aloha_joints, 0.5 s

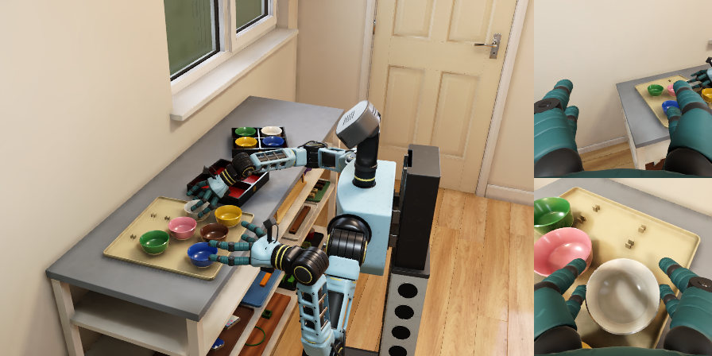R joints 65 49 -66 102 -126 47 -64, 636 -131 884, 71 39 -58, 48 -88 0, 84, tips 18 -50 131, 19 50 131, -19 53 131, -19 -53 130. L joints 4 36 73 142 -85 88 -101, 342 380 1131, 94 -32 -7, -33 -93 -14, 112, tips 19 66 131, 19 -66 131, -19 -66 131, -19 66 131. Torso joints 563. Base. Camera -5 1436 1928, 21 -85 -49, -97 -24 0
[0.062, 0.626, 1.282, 2.484, -1.477, 1.537, -1.762, 1.00, 0.019, 0.066, 0.131, 0.019, -0.066, 0.131, -0.019, -0.066, 0.131, -0.019, 0.066, 0.131, 1.138, 0.854, -1.146, 1.774, -2.206, 0.826, -1.109, 0.75, 0.018, -0.050, 0.131, 0.019, 0.050, 0.131, -0.019, 0.053, 0.131, -0.019, -0.053, 0.130, 0.563, 0.000, 0.000, 0.000]

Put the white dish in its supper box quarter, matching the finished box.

[0.062, 0.625, 1.283, 2.484, -1.476, 1.538, -1.762, 1.00, 0.019, 0.066, 0.131, 0.019, -0.066, 0.131, -0.019, -0.066, 0.131, -0.019, 0.066, 0.131, 1.184, 0.854, -1.125, 1.784, -2.159, 0.877, -1.122, 0.76, 0.018, -0.050, 0.131, 0.019, 0.050, 0.131, -0.019, 0.047, 0.131, -0.019, -0.046, 0.131, 0.563, 0.000, 0.000, 0.000]
